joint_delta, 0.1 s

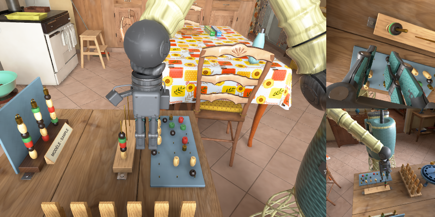R joints 149 27 34 121 -49 -55 58, 604 -127 88, 1 0 -100, -6 -100 0, 28. Torso joints 466. Camera 613 266 427, -10 -84 -54, -100 9 4

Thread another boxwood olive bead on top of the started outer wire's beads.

R508489492559483545545500
